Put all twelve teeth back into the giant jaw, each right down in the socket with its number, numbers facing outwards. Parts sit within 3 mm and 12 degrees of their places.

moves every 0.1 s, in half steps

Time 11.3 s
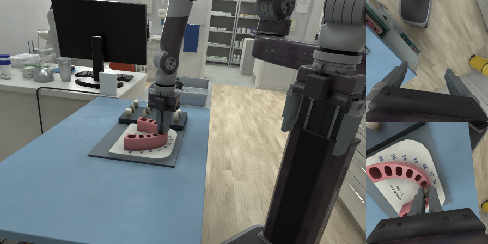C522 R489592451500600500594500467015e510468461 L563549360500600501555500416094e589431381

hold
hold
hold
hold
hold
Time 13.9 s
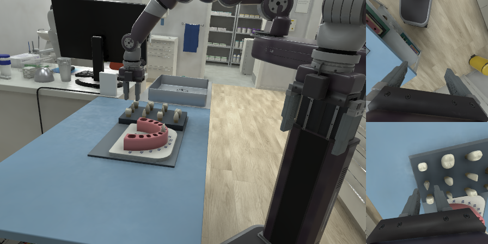C522 R453587513501600500599500485037e500478505 L562549360501600501555500416094e589431381

hold
hold
hold
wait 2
R503496499
R505496498
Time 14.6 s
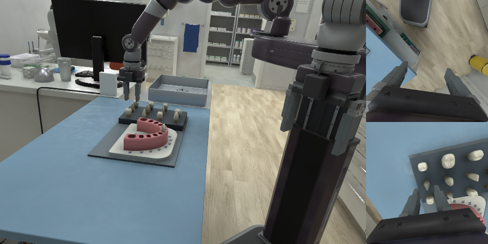C522 R453587512500600500599500486037e500478505 L562549360501600501555500416094e589431381

hold
R503496499
hold
hold
R502516501
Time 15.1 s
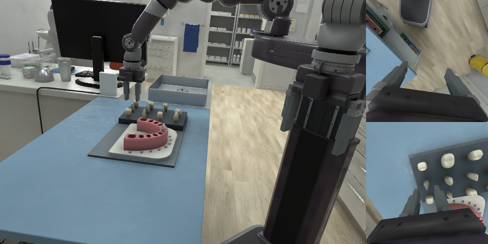C522 R453587512500600500599500486037e500477505 L562549360501600501555500416094e589431381

R502532501
R502538501
R502534501
R502524501
R502512501
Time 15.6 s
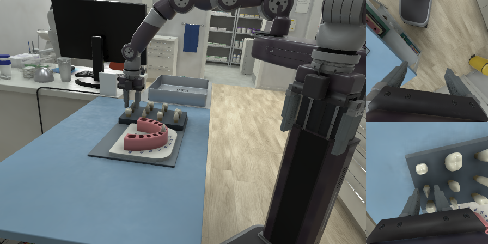C522 R453596512500600500599500486037e500487505 L562549360501600501555500416094e589431381

hold
hold
R503498499500500500464
hold
hold
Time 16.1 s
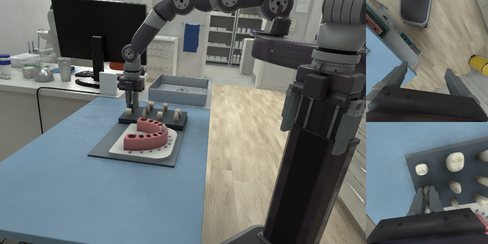C522 R453597512500600500599500485016e500488505 L562549360501600501555500416094e589431381

hold
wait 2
R503470499
R503440499500502500500
R506416496500508500500
R510404489500514500500
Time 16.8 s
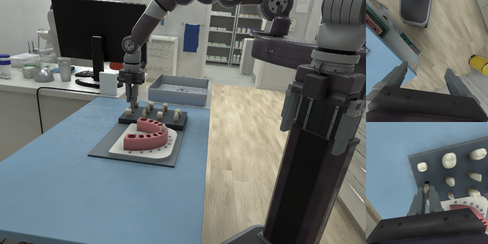C522 R453586512499600500599501483016e500477505 L562549360501600501555500416094e589431381

R523412466501518498500
R535430443501520498500
R543458422501520498500
R549482411499518497500
R552494408499516497500
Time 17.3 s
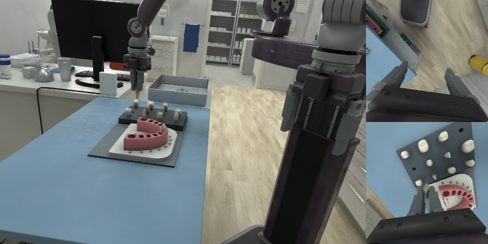C522 R461571496499600501594501466016e504458495 L562549360501600501555500416094e589431381

R552498406499516497500
R552498406498516499500
R552498408498516499500
R552498408500516500500
R550498407500518500500
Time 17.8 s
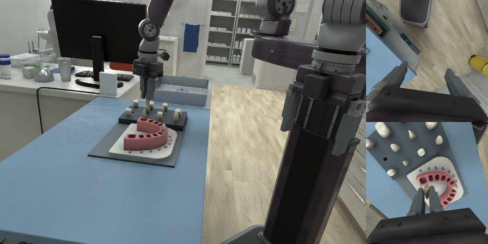C522 R474571471499600501588501452016e509453478 L562549360501600501555500416094e589431381

R550498407498518499500
R549502409498516499500
R545516421499514497500
R537532437499514497500
R522538461498512499500
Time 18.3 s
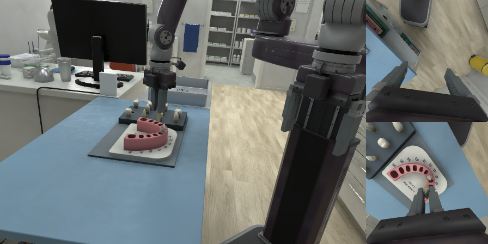C522 R485575449500600501580500440016e514455462 L563549360501600501555500416094e589431381

R510534484497508501500
R505522498
R502508501
R502502501500500500500
hold
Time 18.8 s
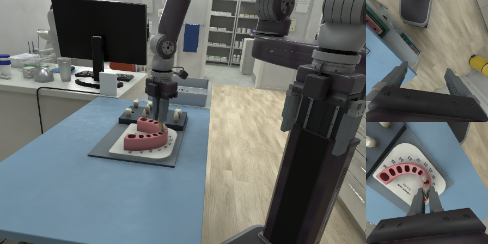C522 R486580447500600500578500437016e513459460 L562549360501600501555500416094e589431381

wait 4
R501498503
hold
R501498503
hold
hold
R501512503
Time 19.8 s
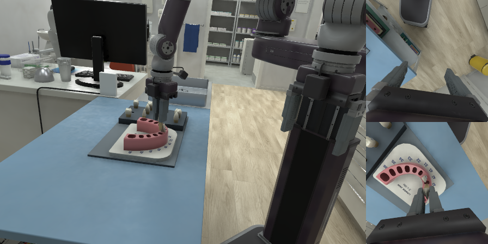C522 R486580447500600500578500437016e513459460 L562549360501600501555500416094e589431381

R501524503
R501532503
R502534501
R502532501
R502526501
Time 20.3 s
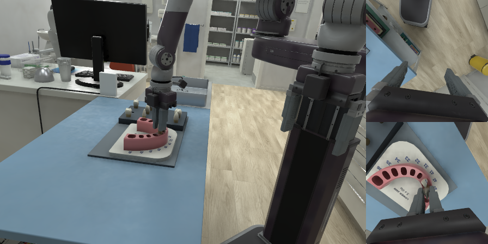C522 R486588447500600500578500437016e511467460 L562549360501600501555500416094e589431381

R502518501
R500512500
R499506502
hold
hold
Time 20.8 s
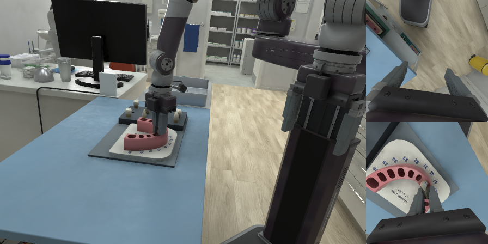C522 R486592447500600500578500437016e511470459 L563549360500600501555500416094e589431381

R499502502500500500510
hold
hold
hold
hold
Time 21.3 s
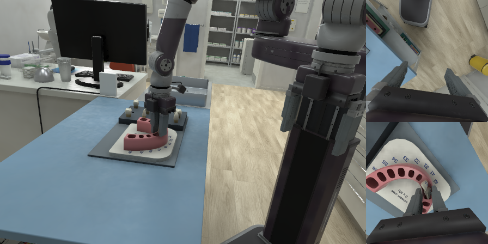C522 R485592447500600500578500437026e511470459 L562549360501600501555500416094e589431381

hold
hold
hold
R502470501
R500444506500496500503
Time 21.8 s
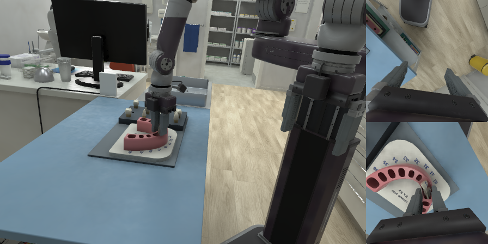C522 R486590447500600500578500437026e511468460 L562549360501600501555500416094e589431381

R494444534500488500500
R485458565500480500500
R479476588500478500500
R475492599500478500504
R472498603500478500500
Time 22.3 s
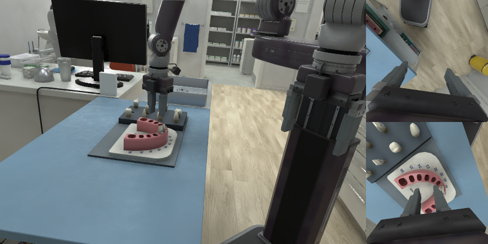C522 R481581465500600499587500451033e508459473 L563549360501600501555500416094e589431381

R474498603502478501500
R474498603502478501500
R475498601502478501505
R475500601502478501500
R475500601502480501500
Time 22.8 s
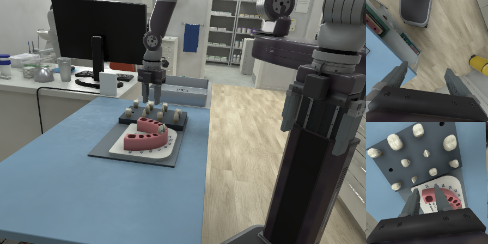C522 R474581492500600500595500470038e505460493 L562549360501600501555500416094e589431381

R475506595502480501500
R481514584502480501500
R488520557502484501500
R494522530501490503503
R498518512
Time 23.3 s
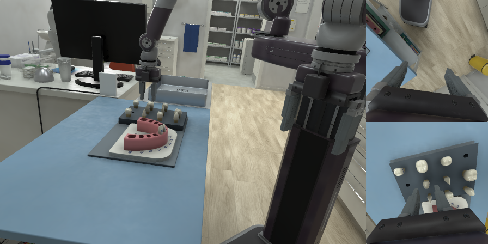C522 R469585510500600500599500485041e503466505 L562549360501600501555500416094e589431381

R501508504
R502502501500500500500
hold
hold
hold
hold
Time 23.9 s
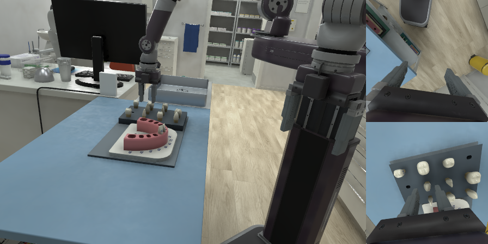C522 R469587511500600500599500485041e503468506 L562549360501600501555500416094e589431381

hold
hold
R503496497
hold
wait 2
R503516499
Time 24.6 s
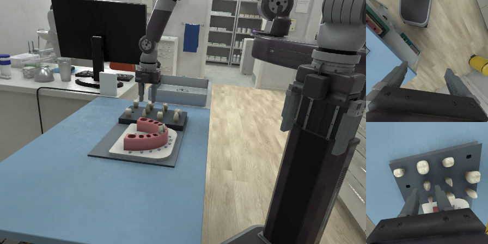C522 R469587511500600500599500485041e503468505 L562549360501600501555500416094e589431381

R505532498
R503538497
R503534499
R502524501
R504512501
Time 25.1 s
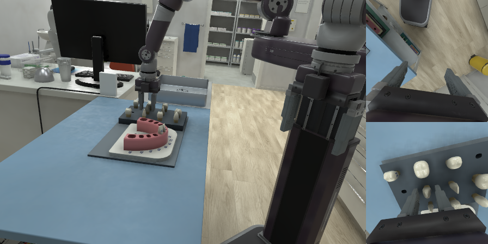C522 R469596510500600500599500485041e502476505 L562549360501600501555500416094e589431381

R504504499
hold
hold
R502496501500500500460
hold
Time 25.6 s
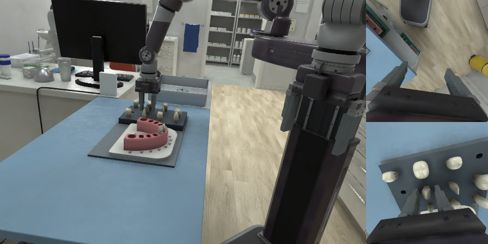C522 R469596510500600500599500485023e502477505 L562549360501600501555500416094e589431381

hold
R503498499
hold
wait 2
R503470499
R503438499500504500500
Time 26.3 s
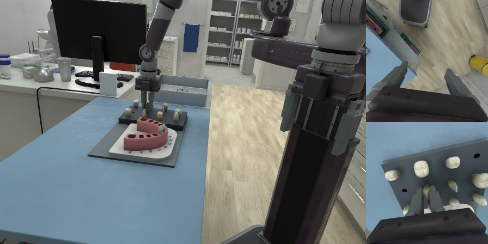C522 R469592510500600500599500485020e502474505 L562549360501600501555500416094e589431381

R504412495500514500500
R508402484500526500500
R514412456501532498500
R517434428501534498500
R520464407499534497500
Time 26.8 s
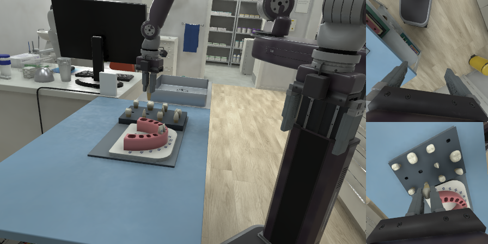C522 R471572499499600501592501460020e507454498 L563549360501600501555500416094e589431381

R524486396499530497500
R526496392498528499500
R523498394498528499500
R525498394498530499500
R526498392500528500500
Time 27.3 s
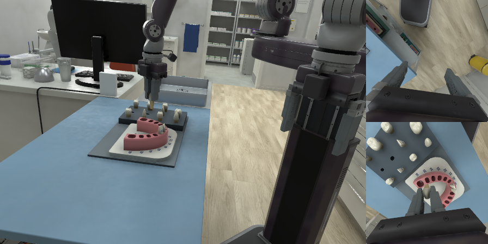C522 R476571473500600501579500439020e510452480 L562549360501600501555500416094e589431381

R526498392500528500500
R525502394498528499500
R522514404498528499500
R519528418497528501500
R512536449497522501500
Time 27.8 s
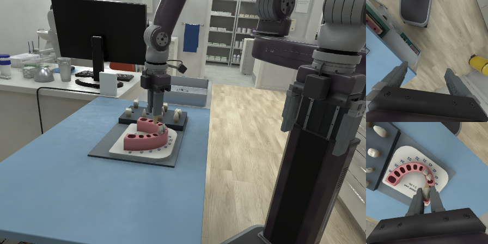C522 R482576445500600501559501419020e514457462 L563549359501600501555500416094e589431381

R505534479498514499500
R502524494
R503510499
R504502501
hold
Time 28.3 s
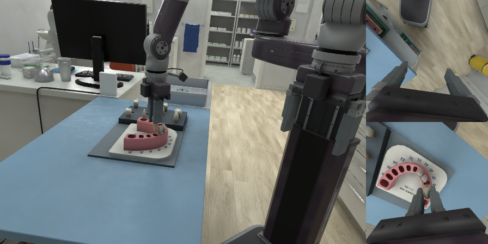C522 R482580444500600500556500417020e513462460 L563549360501600501555500416094e589431381

hold
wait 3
R501500503
hold
hold
hold
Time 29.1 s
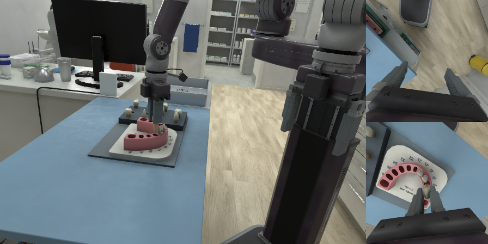C522 R482581444500600500556500417020e513462460 L563549360501600501555500416094e589431381

R503510503
R503524503
R501532503499500502500
R499534502
R502532501
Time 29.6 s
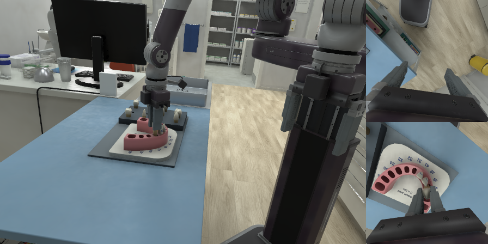C522 R482587444500600500556500417020e512468459 L562549360501600501555500416094e589431381

R502526501
R501520503
R501512503
R501506503
hold
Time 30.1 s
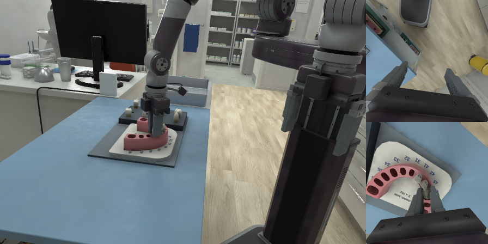C522 R482592444500600500556500417020e511472459 L563549359500600501555500416094e589431381

hold
hold
R501502504500500500511
hold
hold
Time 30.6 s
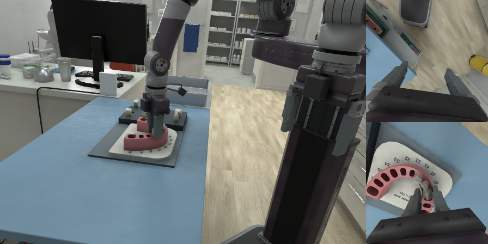C522 R482592444500600500556500417031e511472459 L562549360501600501555500416094e589431381

hold
hold
hold
hold
R502472501
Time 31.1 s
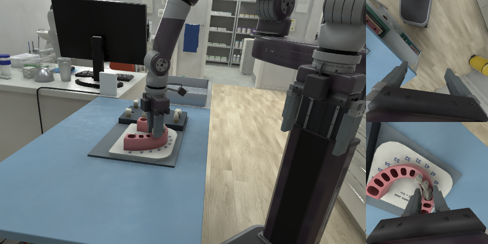C522 R482592444500600500556500417031e511472459 L563549360501600501555500416094e589431381

R501448503500496500500
R502444520500482500500
R502456541500470500503
R503474563500466500500
R503492580501466498500
